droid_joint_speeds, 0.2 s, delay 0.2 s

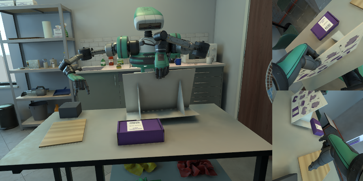R joints 8 85 -12 90 131 -57 -81, 465 -417 174, 21 11 -97, 45 87 20, 72, tips 15 -12 123, 15 105 123, 7 44 74, -10 41 66, -22 39 59. L joints 88 27 -70 91 77 -103 62, 477 52 269, -50 -2 -87, -87 -4 50, 0, tips 15 -39 124, 21 -51 126, 5 -51 125, -12 -49 121, -27 -48 108. Torso joints 285. Base. Camera 1497 8 456, -96 -8 -25, -7 100 -5

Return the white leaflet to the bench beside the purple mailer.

[0.01, -0.01, 0.00, 0.00, -0.02, -0.01, 0.01, 0.25, 0.000, 0.000, 0.000, 0.000, 0.000, 0.000, 0.000, 0.000, 0.000, 0.000, 0.000, 0.000, 0.000, 0.000, 0.000, 0.05, -0.49, -0.06, -0.50, -0.11, 0.07, -0.01, 1.00, 0.000, 0.000, 0.000, 0.000, 0.000, 0.000, 0.000, 0.000, 0.000, 0.000, 0.000, 0.000, -0.001, -0.006, 0.005, 0.000, 0.000, 0.000, 0.00]
